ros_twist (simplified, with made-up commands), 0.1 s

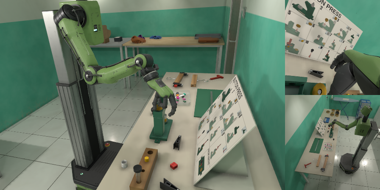R 630 -318 163, -3 -8 -100, 94 -34 0, 65, tips 6 5 122, 24 84 125, 6 84 125, -10 41 66. Base. Camera 859 -1039 574, -37 83 -41, 92 38 -6

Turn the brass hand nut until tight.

twist: {linear: {x: -0.029, y: 0.072, z: -0.002}, angular: {x: 0.03, y: -0.01, z: 0.18}}
gripper: {position: 0.069}
thumb: {thumb_x: 0.012, thumb_y: 0.038, thumb_z: 0.012}
index: {index_x: 0.000, index_y: 0.000, index_z: 0.000}
middle: {middle_x: 0.000, middle_y: 0.000, middle_z: 0.000}
ring: {ring_x: 0.000, ring_y: 0.000, ring_z: 0.000}
cmd_vel: {linear: {x: -0.003, y: 0.000}, angular: {z: 0.00}}
